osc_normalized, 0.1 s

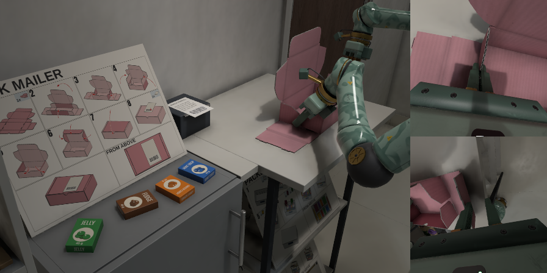R 548 -226 57, 0 33 -94, 1 -94 -33, 27. L 548 98 19, 57 0 -82, 0 -100 0, 2. Base. Camera 72 1045 542, 58 -65 -49, -75 -66 -1

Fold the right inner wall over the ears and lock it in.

[-0.001, 0.034, 0.030, 0.004, -0.054, 0.000, 0.12, 0.000, 0.000, 0.000, 0.000, 0.000, 0.000, 1.00, 0.000, 0.000, 0.000]
